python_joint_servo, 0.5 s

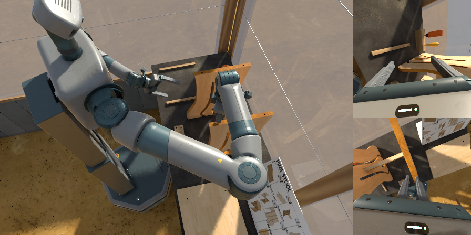R joints 92 63 -93 129 89 -88 116, 463 -313 1185, 0 -1 -100, -77 -64 0, 19. L joints 5 39 -63 124 158 58 -29, 449 111 913, 74 -27 -61, 58 -21 79, 128. Torso joints 937. Base. Camera 79 -661 2099, 22 43 -88, 85 -52 -5
right.servo_j([1.598, 1.094, -1.630, 2.250, 1.551, -1.543, 2.029])
right.gripper.move(0.019)
left.servo_j([0.095, 0.683, -1.103, 2.157, 2.752, 1.012, -0.507])
left.gripper.move(0.128)
torso.move(0.937)
base.move(0.000, 0.000, 0.000)

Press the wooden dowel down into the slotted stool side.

right.servo_j([1.562, 1.094, -1.646, 2.239, 1.515, -1.512, 2.020])
left.servo_j([0.102, 0.681, -1.103, 2.156, 2.763, 1.016, -0.511])
torso.move(0.935)
base.move(0.000, 0.000, 0.001)
